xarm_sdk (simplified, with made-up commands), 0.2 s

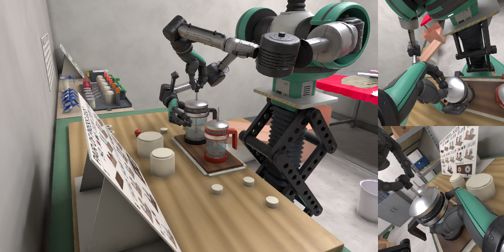R 391 -54 121, -60 73 -34, 77 64 0, 79, tips 15 0 125, 24 96 127, 6 91 126, -10 43 56, -22 41 51. L 385 -50 248, 0 0 -100, 85 53 0, 23, tips 17 -28 124, 24 -67 125, 5 -65 125, -10 -43 56, -22 -42 51. Base. Camera 799 831 466, -38 -85 -36, -92 40 1
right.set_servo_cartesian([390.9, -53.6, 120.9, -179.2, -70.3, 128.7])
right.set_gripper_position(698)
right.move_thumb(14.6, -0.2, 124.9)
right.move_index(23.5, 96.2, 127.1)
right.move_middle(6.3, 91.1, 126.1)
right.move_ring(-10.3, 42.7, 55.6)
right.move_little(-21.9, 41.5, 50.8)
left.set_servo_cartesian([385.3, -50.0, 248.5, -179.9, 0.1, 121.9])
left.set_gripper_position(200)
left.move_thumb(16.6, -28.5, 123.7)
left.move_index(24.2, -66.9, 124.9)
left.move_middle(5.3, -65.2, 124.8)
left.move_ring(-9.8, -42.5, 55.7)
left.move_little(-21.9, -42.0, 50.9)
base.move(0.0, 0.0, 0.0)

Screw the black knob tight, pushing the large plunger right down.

right.set_servo_cartesian([390.8, -53.3, 120.8, -180.1, -70.1, 129.6])
right.set_gripper_position(567)
right.move_thumb(16.1, 49.8, 116.8)
right.move_index(24.8, 84.3, 129.1)
right.move_middle(4.5, 71.9, 123.9)
right.move_ring(-10.6, 42.2, 56.1)
right.move_little(-21.3, 40.6, 51.6)
left.set_servo_cartesian([384.6, -50.5, 249.1, -179.9, 0.1, 140.9])
left.set_gripper_position(259)
left.move_thumb(16.7, -24.8, 123.7)
left.move_index(24.1, -70.2, 124.9)
left.move_middle(5.3, -68.3, 124.8)
left.move_ring(-9.9, -42.1, 56.1)
left.move_little(-21.1, -41.1, 51.5)
base.move(0.0, 0.1, 0.0)
